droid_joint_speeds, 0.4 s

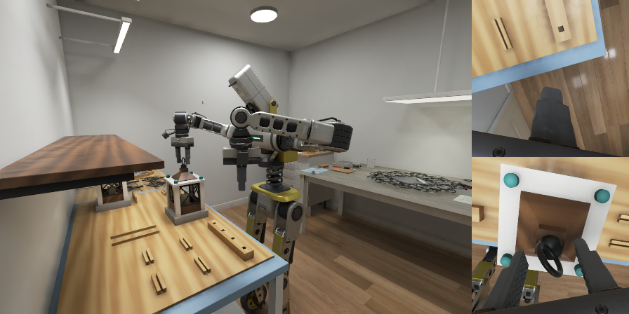R joints 112 38 -100 98 -72 91 -143, 444 -150 291, 0 0 -100, 39 -92 0, 52. L joints 104 64 -90 99 -82 102 95, 433 336 285, 0 0 -100, -87 50 0, 0. Torso joints 483. Base. Camera 795 856 486, -54 -82 -17, -83 55 -1

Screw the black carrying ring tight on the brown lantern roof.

[0.03, 0.00, -0.04, 0.00, 0.02, -0.02, 0.12, 1.00, 0.00, 0.00, 0.00, 0.00, 0.00, 0.00, 0.00, 1.00, -0.002, 0.000, 0.000, 0.000]
